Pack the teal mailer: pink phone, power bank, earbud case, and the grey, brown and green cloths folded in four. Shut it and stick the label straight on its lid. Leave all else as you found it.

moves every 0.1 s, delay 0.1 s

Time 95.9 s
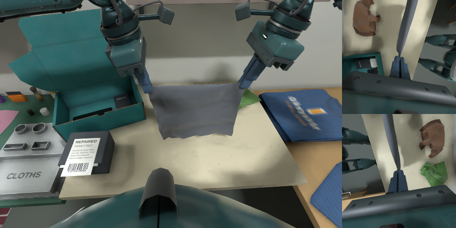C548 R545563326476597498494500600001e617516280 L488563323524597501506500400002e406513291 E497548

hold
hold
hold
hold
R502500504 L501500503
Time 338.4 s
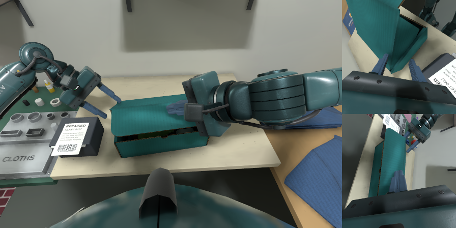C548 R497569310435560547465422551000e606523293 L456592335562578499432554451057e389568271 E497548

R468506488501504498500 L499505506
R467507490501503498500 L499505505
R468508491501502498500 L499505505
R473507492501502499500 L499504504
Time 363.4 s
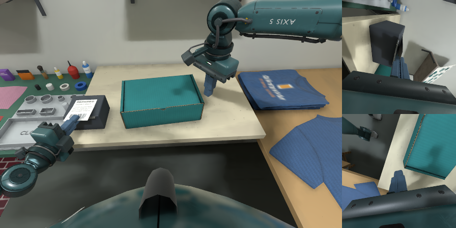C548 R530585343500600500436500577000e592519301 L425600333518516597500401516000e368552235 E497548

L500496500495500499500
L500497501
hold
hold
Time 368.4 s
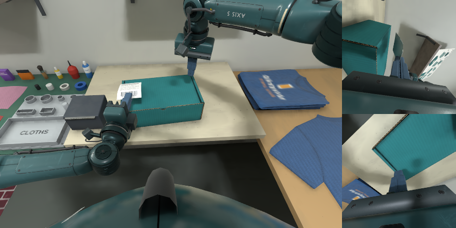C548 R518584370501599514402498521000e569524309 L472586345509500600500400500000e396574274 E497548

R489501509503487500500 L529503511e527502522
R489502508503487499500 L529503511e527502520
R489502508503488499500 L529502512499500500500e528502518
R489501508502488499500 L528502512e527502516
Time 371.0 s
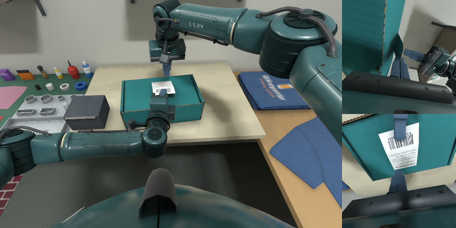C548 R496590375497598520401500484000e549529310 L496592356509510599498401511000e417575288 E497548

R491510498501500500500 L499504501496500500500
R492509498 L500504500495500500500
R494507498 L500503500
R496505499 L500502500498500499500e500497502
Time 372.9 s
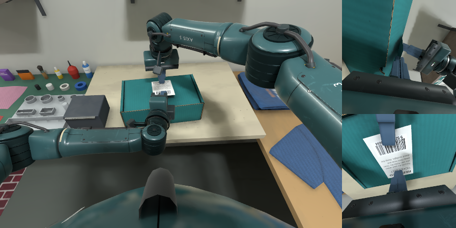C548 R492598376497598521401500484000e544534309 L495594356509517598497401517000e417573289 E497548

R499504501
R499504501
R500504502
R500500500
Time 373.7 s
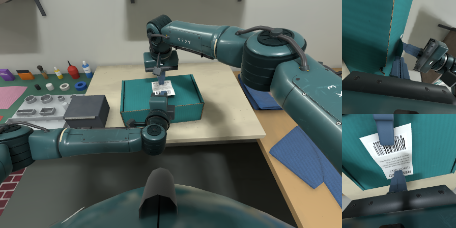C548 R492599376497598520401500484000e543535309 L495594356509517598497401517000e417573289 E497548

hold
hold
R501499500
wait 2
R499500500
hold
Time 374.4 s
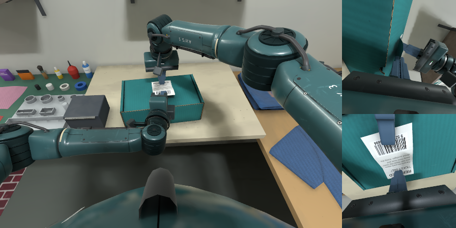C548 R492598376497598520401500484000e544535309 L495594356509517598497402517000e417573289 E497548

hold
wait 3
R500500499
hold
hold
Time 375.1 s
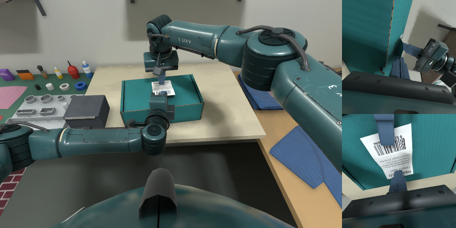C548 R492599376497598520401500484000e544535309 L495594356509517598497402517000e417573289 E497548

hold
R500500500
R500501500
R500502500
R500503500
R500504500
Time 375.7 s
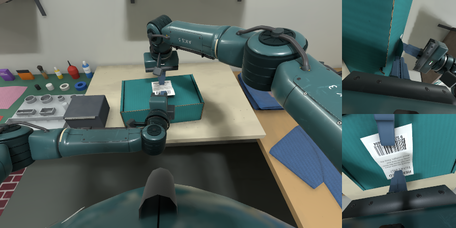C548 R492599376497598520401500484000e544535309 L495594356509517598497401517000e417573289 E497548

R500504500
hold
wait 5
L500500500500500500510
L500500500500500500509
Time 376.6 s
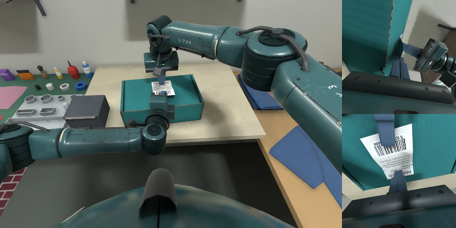C548 R492599376497598520401500484000e544535309 L495594356509517598497401517000e417573289 E497548

R500503500
hold
L500500501
R500504500
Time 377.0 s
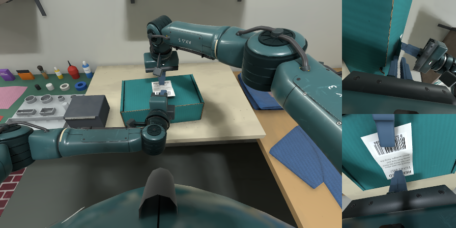C548 R492599376497598520401500484000e544535309 L496594356509517598497401517009e417573289 E497548

L500499500
R500503500
hold
R500504500
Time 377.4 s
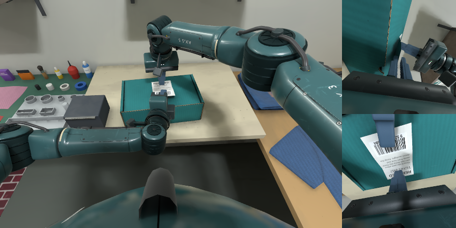C548 R492599376497598520401500484000e544535309 L495594356509517598497401517009e417573289 E497548

hold
R500503500 L500500499
L500500497
R500504500 L501499493
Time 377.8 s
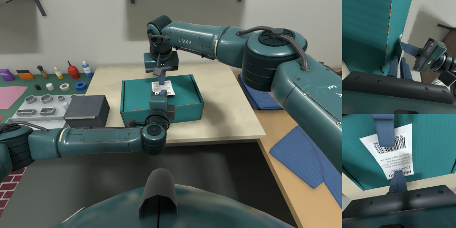C548 R492599376497598520401500484000e544535309 L495594355509517598497401517009e417573289 E497548

L502498488e500499500
L501497484e499499500
R500503500 L499496481501500500500e497499500
L495495478503500500500e494500498
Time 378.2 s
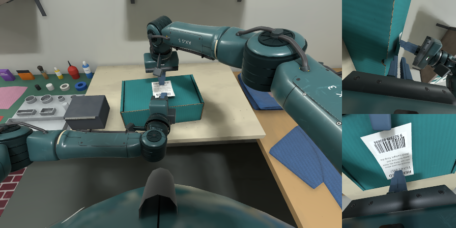C548 R492599376497598521401500484000e544535309 L496593350509516598497401517009e417573289 E497548

R500504500 L491492475504500501500e491500496
L486492475504500501540e486499493
R500503500 L480493477504500501540e482498491
L475494481504499500540
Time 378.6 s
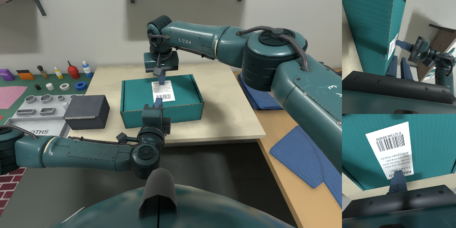C548 R492599376497598520401500484000e544535309 L490589338509511599498401511020e410573286 E497548

R500504500 L472495485504499500540
L470495488503500501540
L468495488503500501532
L468495488503500500500
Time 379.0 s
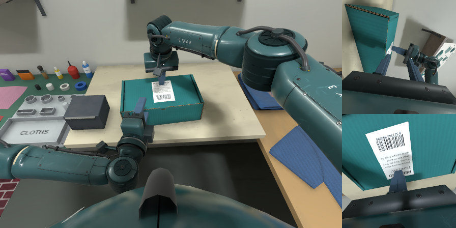C548 R492599376497598521401500484000e544535309 L480587333509506599499400507052e402571282 E497548

L468496488503500500500
L469496489503500501500
L470496489503500501500
L475496491
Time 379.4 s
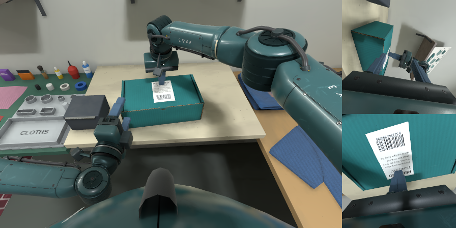C548 R492599376497598521401500484000e544535309 L465585327509502600500400502070e387565270 E497548

L482497494502500500500e487489488
L490499497e493493494
L496500499
hold
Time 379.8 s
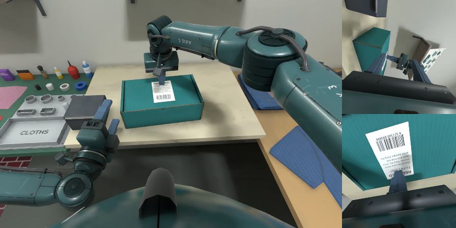C548 R492599376497598521401500484000e544535309 L460584325509500600500400500070e383562266 E497548

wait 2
R500504499
R500503497
R501504495
R501504493
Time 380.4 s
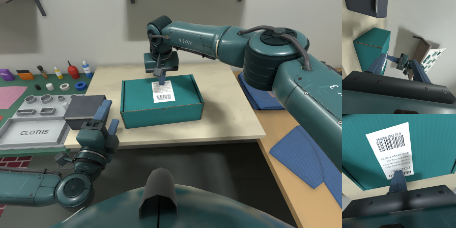C548 R492599375497598521401500484000e544535309 L460584325509500600500400500070e383562266 E497548

R501504491
R501503491
R501504491
R502503491
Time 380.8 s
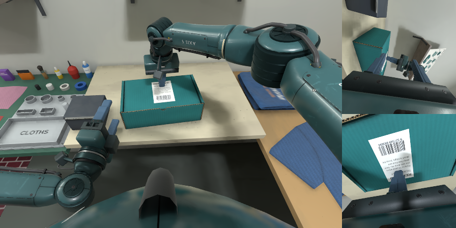C548 R492599372496598521401500484000e548534310 L460584325509500600500400500070e383562266 E497548

R502503490
R502503491
R501503492
R501503493
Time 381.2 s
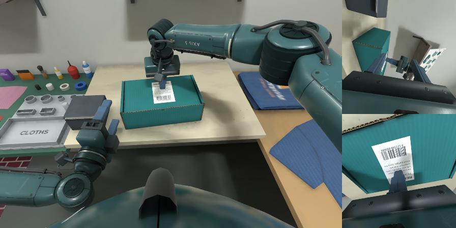C548 R493599369496598521401500484000e552533310 L460584325509500600500400500070e383562266 E497548

R501503493
R501503495
hold
hold
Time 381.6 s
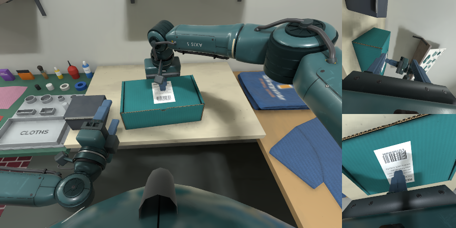C548 R493599367496598521401500484000e554532311 L460584325509500600500400500070e383562266 E497548

hold
hold
R500503499
R500504499
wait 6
R500503499
R500502498
R500502496
R501501495
R501501494
R501501493
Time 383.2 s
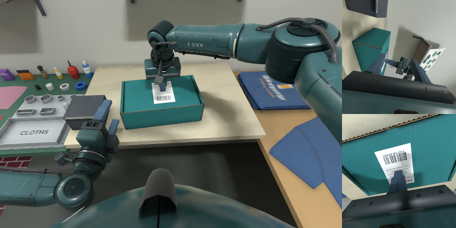C548 R493599366496598520401500484000e555532311 L460584325509500600500400500070e383562266 E497548

R501501492
R502501492500501500500
R502502491
R502502491
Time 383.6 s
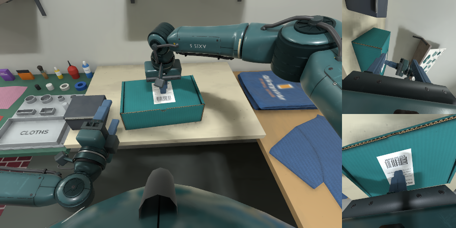C548 R494600362497598521401500485000e558531310 L460584325509500600500400500070e383562266 E497548

R501501491
R501501491
R501501491
R501501492
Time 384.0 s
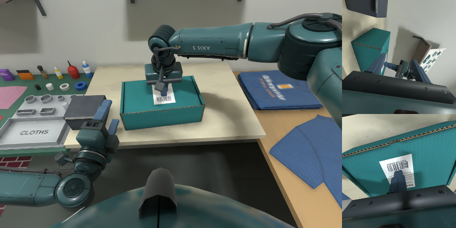C548 R495600359497598521401500485000e560530310 L460584325509500600500400500070e383562266 E497548

R501501493
R501501494
R501502494
hold
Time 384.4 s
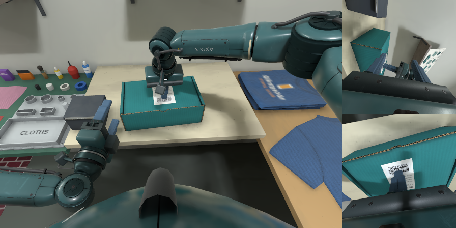C548 R495600356496598520401500485000e562529310 L460584325509500600500400500070e383562266 E497548

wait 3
R500502499
R500503499
R500504500
R500504500
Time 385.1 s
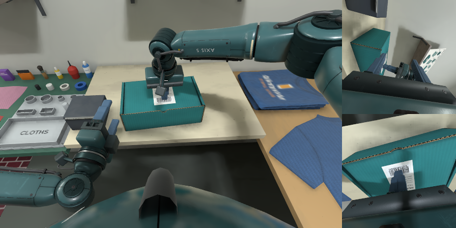C548 R495600355496598521401500485000e562529310 L460584325509500600500400500070e383562266 E497548

hold
R500505500
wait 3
R500501500
R500501499500499499540
R500501497500499499540
R501500494500500499540
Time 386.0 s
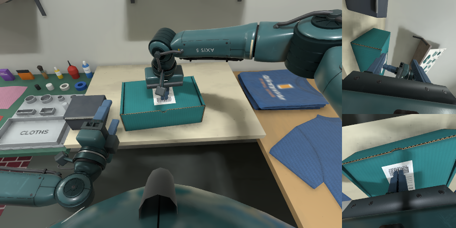C548 R495600355497598521401501484011e562529310 L460584325509500600500400500070e383562266 E497548

R501500492500500500534
R501500493
R500500496
R499501498
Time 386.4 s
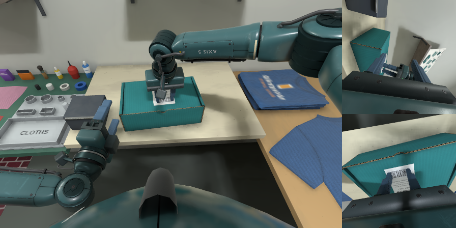C548 R496600352497598520401501484043e563528310 L460584325509500600500400500070e383562266 E497548

R499502500
hold
R500503500
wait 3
R500502500
R500502501
R499502503
R499502505
